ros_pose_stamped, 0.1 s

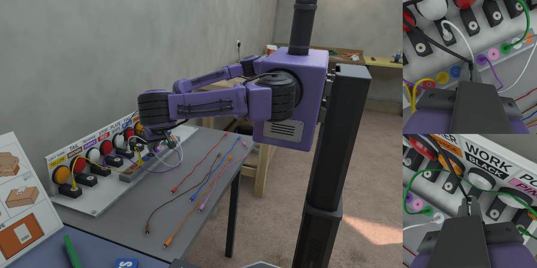R 653 -212 83, 42 34 -84, 63 -77 0, 9. L 559 18 79, 44 -31 -85, -58 -82 0, 8. Base. Camera -29 1000 634, 33 -86 -40, -93 -37 4
right_pose: {position: {x: 0.6534, y: -0.2118, z: 0.0830}, orientation: {x: -0.904, y: -0.322, z: -0.266, w: 0.095}}
right_gripper: {position: 0.0094}
left_pose: {position: {x: 0.5594, y: 0.0181, z: 0.0794}, orientation: {x: 0.915, y: -0.291, z: 0.266, w: 0.083}}
left_gripper: {position: 0.0081}
base: {forward: 0.0000, left: 0.0000, turn_left: 0.000}

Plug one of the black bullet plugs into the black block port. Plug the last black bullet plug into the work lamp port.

right_pose: {position: {x: 0.6536, y: -0.2118, z: 0.0757}, orientation: {x: -0.903, y: -0.322, z: -0.266, w: 0.095}}
right_gripper: {position: 0.0004}
left_pose: {position: {x: 0.5596, y: 0.0185, z: 0.0762}, orientation: {x: 0.915, y: -0.292, z: 0.265, w: 0.083}}
left_gripper: {position: 0.0001}
